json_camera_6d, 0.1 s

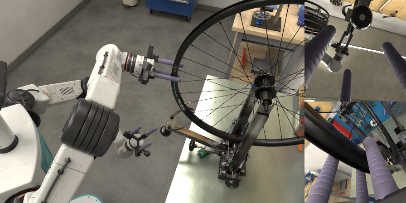R 93 -100 895, 98 20 6, -11 75 -66, 47. L -20 154 1212, 54 -45 -71, 65 -31 69, 88. Camera 1082, 1 -66 -75
{"right": {"position": [0.093, -0.100, 0.895], "rotation": [0.180, -0.635, -0.751, -0.111, 0.746, -0.657], "gripper": 0.047}, "left": {"position": [-0.020, 0.154, 1.212], "rotation": [0.531, 0.839, -0.119, 0.650, -0.312, 0.693], "gripper": 0.088}}

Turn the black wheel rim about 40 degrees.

{"right": {"position": [0.098, -0.068, 0.929], "rotation": [0.039, -0.675, -0.737, -0.112, 0.730, -0.674], "gripper": 0.043}, "left": {"position": [-0.020, 0.155, 1.212], "rotation": [0.531, 0.839, -0.120, 0.650, -0.313, 0.693], "gripper": 0.088}}
